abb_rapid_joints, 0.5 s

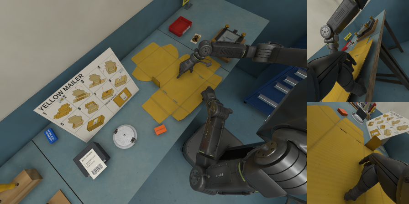R joints 42 24 -54 78 68 -59 -38, 535 -53 11, 1 1 -100, 33 94 1, 60, tips 12 -11 102, 13 87 104, 5 37 63, -8 34 55, -18 32 50. L joints 4 29 -56 125 -1 -51 25, 339 -25 25, 21 -20 -96, -69 66 -29, 28, tips 12 -12 90, 13 -67 91, 5 -37 62, -8 -34 56, -17 -33 50. Torso joints 732. Base. Camera 287 425 800, 29 -24 -93, -69 -72 -3
T_ROB_R: MoveAbsJ [41.8,24.5,-53.8,77.6,68.0,-58.5,-38.4], vmax, fine, tool0;
T_ROB_R: g_MoveTo 60.5;
T_ROB_R: Set_thumb [11.6,-11.2,102.0];
T_ROB_R: Set_index [12.5,87.1,104.3];
T_ROB_R: Set_middle [5.1,36.6,62.7];
T_ROB_R: Set_ring [-8.4,33.7,55.4];
T_ROB_R: Set_little [-17.5,32.5,50.3];
T_ROB_L: MoveAbsJ [4.0,29.2,-56.5,125.1,-0.8,-51.3,24.9], vmax, fine, tool0;
T_ROB_L: g_MoveTo 28.0;
T_ROB_L: Set_thumb [12.4,-11.6,90.3];
T_ROB_L: Set_index [13.0,-67.4,91.4];
T_ROB_L: Set_middle [5.2,-36.9,62.5];
T_ROB_L: Set_ring [-8.3,-33.7,56.0];
T_ROB_L: Set_little [-17.4,-32.8,49.7];
Set_torso [732.0];
Set_base [0.0,0.0,0.0];

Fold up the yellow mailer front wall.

T_ROB_R: MoveAbsJ [41.3,24.1,-54.1,76.3,67.6,-57.9,-38.5], vmax, fine, tool0;
T_ROB_R: g_MoveTo 45.8;
T_ROB_R: Set_thumb [15.9,-5.7,103.7];
T_ROB_R: Set_index [11.8,75.1,106.8];
T_ROB_R: Set_middle [5.1,36.3,62.9];
T_ROB_R: Set_little [-17.2,32.5,50.2];
T_ROB_L: MoveAbsJ [4.9,36.9,-53.7,122.7,3.4,-43.7,27.1], vmax, fine, tool0;
T_ROB_L: g_MoveTo 28.1;
T_ROB_L: Set_thumb [12.2,-11.5,90.0];
T_ROB_L: Set_index [12.9,-67.5,91.4];
T_ROB_L: Set_middle [5.2,-37.0,62.4];
T_ROB_L: Set_ring [-8.4,-34.6,55.6];
T_ROB_L: Set_little [-17.2,-32.8,49.6];
Set_torso [730.6];
